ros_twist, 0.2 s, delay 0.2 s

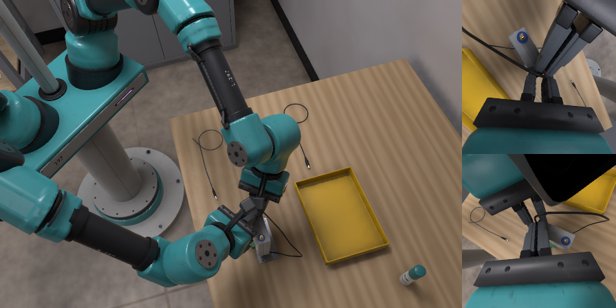R 756 -41 146, 8 82 -57, 99 -10 0, 2. L 754 -2 130, 9 -46 -89, -98 -18 0, 13. Camera 931 -278 939, -33 38 -87, 81 58 -6

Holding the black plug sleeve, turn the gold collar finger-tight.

right_twist: {linear: {x: 0.000, y: 0.001, z: 0.000}, angular: {x: 0.00, y: 0.00, z: 0.00}}
right_gripper: {position: 0.000}
left_twist: {linear: {x: 0.003, y: 0.003, z: 0.001}, angular: {x: 0.00, y: -0.01, z: 0.03}}
left_gripper: {position: 0.000}
